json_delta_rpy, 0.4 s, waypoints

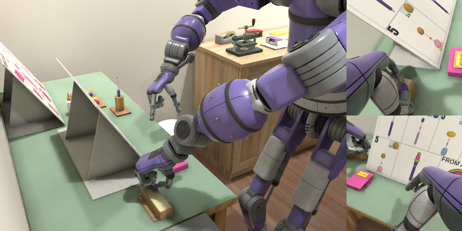R 359 -258 865, -2 38 -93, 100 5 0, 62, tips 15 -6 124, 15 99 126, 6 43 74, -10 40 66. L 535 7 811, 0 0 -100, -72 69 0, 8, tips 18 -30 106, 18 -63 108, 7 -44 66, -10 -41 58. Base. Camera 821 623 1385, -43 -77 -47, -87 49 -1

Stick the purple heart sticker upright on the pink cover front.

{"right": {"position": {"x": -0.1, "y": 0.0, "z": 0.1}, "grip": 0.65, "thumb": {"thumb_x": -0.7, "thumb_y": -0.5, "thumb_z": 0.4}, "index": {"index_x": 0.0, "index_y": -0.1, "index_z": 0.0}, "middle": {"middle_x": 0.0, "middle_y": 0.4, "middle_z": -0.8}, "ring": {"ring_x": 0.0, "ring_y": 0.1, "ring_z": -0.9}}, "left": {"position": {"x": -10.9, "y": -9.1, "z": 25.6}, "grip": 0.00, "thumb": {"thumb_x": 0.1, "thumb_y": -2.1, "thumb_z": -1.5}, "index": {"index_x": 0.5, "index_y": 3.6, "index_z": -1.8}, "middle": {"middle_x": 0.0, "middle_y": -1.0, "middle_z": -1.6}, "ring": {"ring_x": 0.0, "ring_y": -0.1, "ring_z": -0.1}}, "base": {"forward": 0.1, "left": 0.3, "turn_left": 0.0}}
